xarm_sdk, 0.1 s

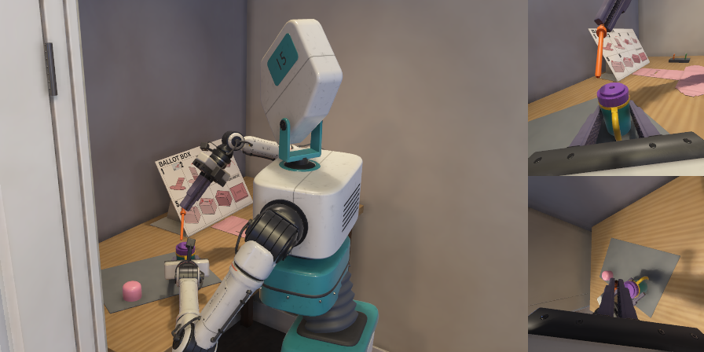R 504 -191 221, 37 57 -73, -29 -68 -68, 7. L 482 -143 55, 49 -82 -30, -86 -52 0, 58. Base. Camera -332 1264 913, 34 -88 -33, -93 -37 2
right.set_servo_cartesian([503.6, -191.0, 221.4, -137.1, -5.1, -27.8])
right.set_gripper_position(48)
left.set_servo_cartesian([481.6, -143.1, 54.9, 179.7, -72.4, -58.5])
left.set_gripper_position(382)
base.move(0.0, 0.0, 0.0)

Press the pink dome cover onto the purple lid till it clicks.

right.set_servo_cartesian([496.9, -180.1, 233.4, -140.0, -18.8, -11.1])
right.set_gripper_position(0)
left.set_servo_cartesian([481.7, -143.1, 55.0, 179.6, -72.4, -58.5])
left.set_gripper_position(318)
base.move(-0.1, 0.0, 0.0)
